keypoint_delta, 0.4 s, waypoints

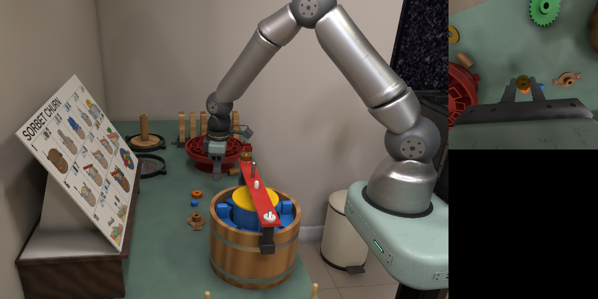R -5 549 1022, -1 100 0, -7 0 -100, 29. Base. Camera 632, 1 41 91, 100 -3 0

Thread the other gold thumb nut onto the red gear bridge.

R507421471489500470513500531 B500500500
